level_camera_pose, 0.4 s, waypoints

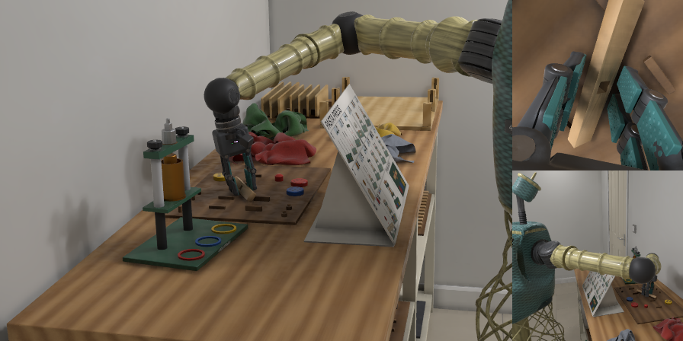R -58 609 2017, 17 98 5, -94 17 -29, 35. Base. Camera 643, -1 27 96, 100 4 0
R486652754517598505406517471035 B500500500

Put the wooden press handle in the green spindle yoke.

R486652754517598505406517471017
